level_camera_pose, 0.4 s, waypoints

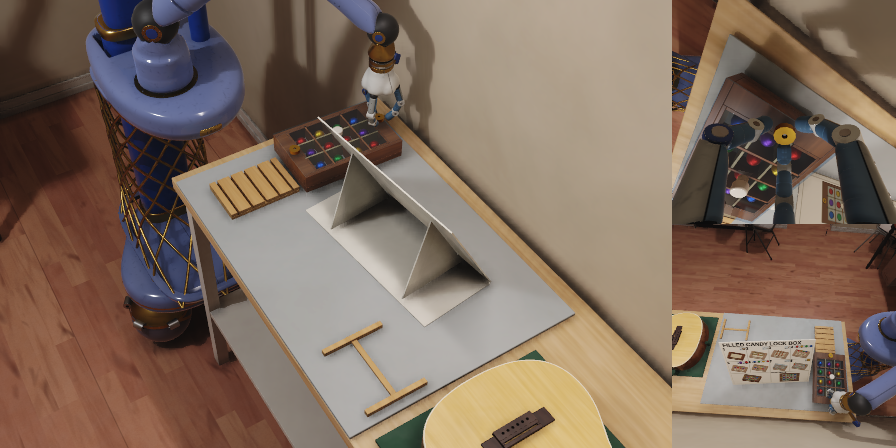R 106 1359 1624, 0 100 0, 56 0 -83, 31, tips 0 -23 146, 20 12 146, -21 13 146. Base. Camera 1441, 0 73 68, 100 0 0
R526840656500600500556500417031t500500500i500500500m500500500 B500500500

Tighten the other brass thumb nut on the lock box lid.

R527840656500600500593500464032m500499500
